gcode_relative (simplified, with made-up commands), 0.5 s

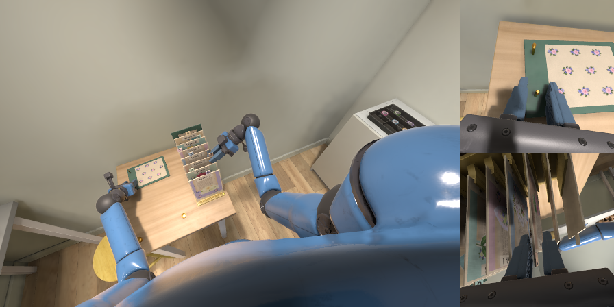R 498 -93 986, -9 80 -59, -99 0 14, 20. L 601 311 829, 71 -7 -70, -9 -100 0, 30. Base. Camera 96 -25 1620, 52 -20 -83, -36 -93 0

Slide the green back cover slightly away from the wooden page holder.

T2 G91 G1 X-0.1 Y0.7 Z-0.4 A0.0 B0.0 C-0.3 S0.0
